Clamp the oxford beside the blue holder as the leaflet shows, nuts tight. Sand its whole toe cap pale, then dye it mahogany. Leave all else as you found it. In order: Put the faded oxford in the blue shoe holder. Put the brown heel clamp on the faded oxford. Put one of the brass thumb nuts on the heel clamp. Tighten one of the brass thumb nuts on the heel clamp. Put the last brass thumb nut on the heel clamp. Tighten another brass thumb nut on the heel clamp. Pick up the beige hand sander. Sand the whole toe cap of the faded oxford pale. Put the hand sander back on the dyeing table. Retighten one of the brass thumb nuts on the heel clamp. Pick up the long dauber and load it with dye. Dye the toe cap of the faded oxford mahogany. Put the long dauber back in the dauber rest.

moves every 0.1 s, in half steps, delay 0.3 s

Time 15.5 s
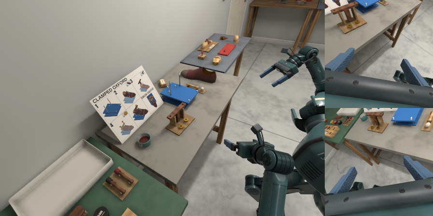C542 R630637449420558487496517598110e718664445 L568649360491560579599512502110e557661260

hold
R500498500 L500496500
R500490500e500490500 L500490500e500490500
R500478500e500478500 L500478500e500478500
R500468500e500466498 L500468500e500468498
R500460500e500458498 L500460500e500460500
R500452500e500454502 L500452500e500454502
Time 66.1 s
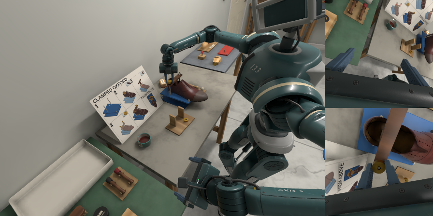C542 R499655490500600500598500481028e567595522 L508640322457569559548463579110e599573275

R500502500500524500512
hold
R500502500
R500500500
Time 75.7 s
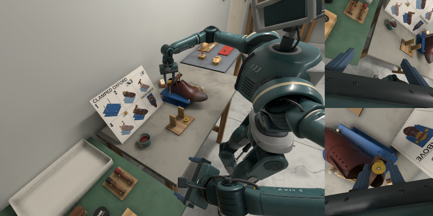C542 R499656490500600500403500475040e567596522 L508640322457569559548463579110e599573275

R500500500500382500500
R500500500500382500500
R500500500500392500500
R500500500502430500500
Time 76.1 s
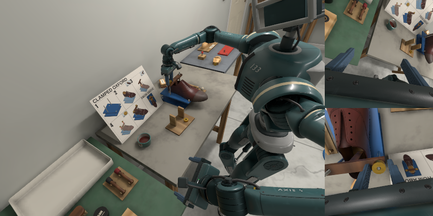C542 R499656490499600500469500405040e567596522 L508640322457569559548463579110e599573275

R500500500502474500500
hold
hold
R500500500500500500460
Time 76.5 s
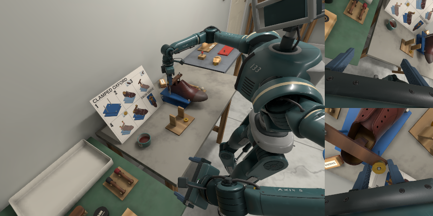C542 R499656490500600500520501402040e567596522 L508640322457569559548463579110e599573275

hold
hold
hold
R500500500500510500500
R500500500500550500500e498494500
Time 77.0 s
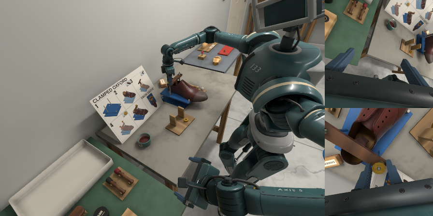C542 R499656490500600501521501402029e567596522 L508640322457569559548463579110e599573275

R500500500500592500500
R500500500500614500500
R500500500498618500500
R500500500498620500500
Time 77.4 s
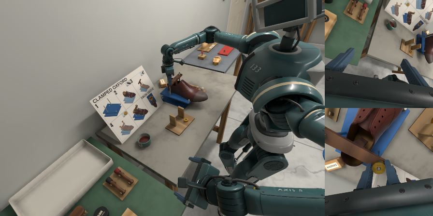C542 R499656490500600501496501400028e567595522 L508640322457569559548463579110e599573275

R500500500500620500500e500496502
R500500500500618500500
R500500500500618500500
R500500500500620500500
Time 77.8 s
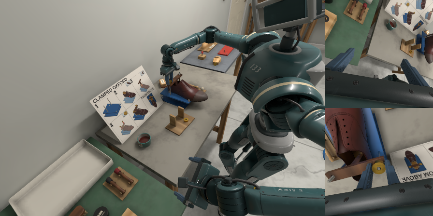C542 R500656490500600500428500431028e567596522 L508640322457569559548463579110e599573275

R500500500500618502500
R500500500500618502500e500494502
R500500500500618500500
R500500500500618500500
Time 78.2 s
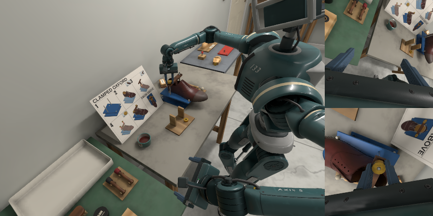C542 R500656490500600500401500513028e567596522 L508640322457569559548463579110e599573275

R500500500500618500500
R500500500500618500500
R500500500500618500500
R500500500500618500500e500494502
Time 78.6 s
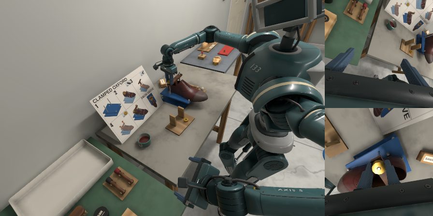C542 R500656490500600500456500590028e567595522 L508640322458569559548463579110e599573275

R500500500500618500500
R500500500500618500500
R500500500500618500500
R500500500500618500500
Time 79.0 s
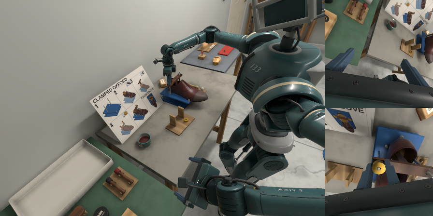C542 R499656490500600500532500595028e567595522 L508640322457569559548463579110e599573275

R500500500500618500500
R500500500500620500500e498496500
R500500500500618500500 Le502506500
R500500500500618500500
